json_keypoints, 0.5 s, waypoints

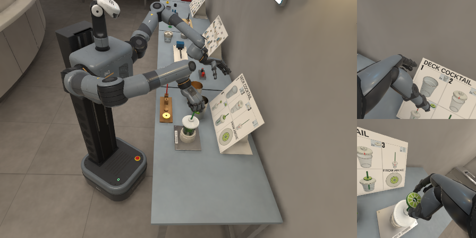R 552 88 237, 6 15 -99, 96 -27 2, 26, tips 16 16 123, 26 73 125, 6 44 67, -13 41 60. L 550 448 253, 77 -28 -57, -35 -94 -1, 96, tips 17 13 122, 29 -106 123, 6 -107 125, -18 -107 121. Base. Camera 806 -684 960, -28 65 -71, 86 50 12
{"right": {"points": [544.6, 70.6, 355.5, 529.4, 94.7, 236.6, 574.2, 82.3, 237.5], "thumb": [16.3, 15.8, 123.3], "index": [25.9, 73.2, 124.7], "middle": [5.6, 44.3, 66.8], "ring": [-13.4, 41.3, 59.7]}, "left": {"points": [458.0, 481.6, 322.0, 529.8, 393.3, 252.5, 570.6, 501.9, 253.6], "thumb": [16.5, 12.6, 121.9], "index": [29.1, -106.4, 123.3], "middle": [5.6, -107.1, 124.9], "ring": [-18.0, -107.4, 120.6]}, "base": [0.0, 0.0, 0.000]}

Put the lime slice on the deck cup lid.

{"right": {"points": [544.0, 68.9, 331.7, 535.8, 91.0, 213.0, 566.4, 82.5, 213.6], "thumb": [17.5, 21.4, 122.8], "index": [26.0, 67.8, 123.9], "middle": [5.6, 44.3, 66.7], "ring": [-13.2, 41.4, 59.6]}, "left": {"points": [459.1, 481.7, 323.2, 529.6, 393.4, 252.5, 570.9, 501.8, 253.6], "thumb": [16.6, 12.6, 122.0], "index": [29.2, -106.5, 123.4], "middle": [5.6, -106.7, 124.7], "ring": [-18.5, -107.4, 120.6]}, "base": [0.0, 0.0, 0.001]}
